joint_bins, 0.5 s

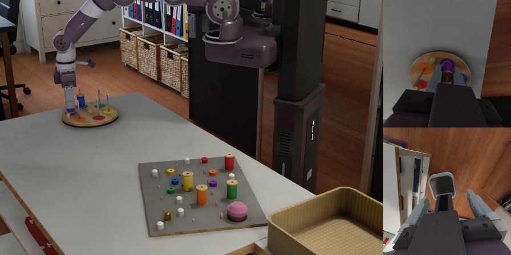R joints -14 6 27 123 0 24 14, 328 -123 217, 0 0 -100, 0 -100 0, 94. L joints 26 72 7 56 0 45 20, 538 423 58, 0 0 -100, 72 -70 0, 28. Torso joints 799. Base. Camera -808 1871 789, 47 -79 -39, -86 -50 -1

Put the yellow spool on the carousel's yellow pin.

128 128 128 128 128 128 128 255 128 132 127 124 128 130 128 103 128 128 128 128
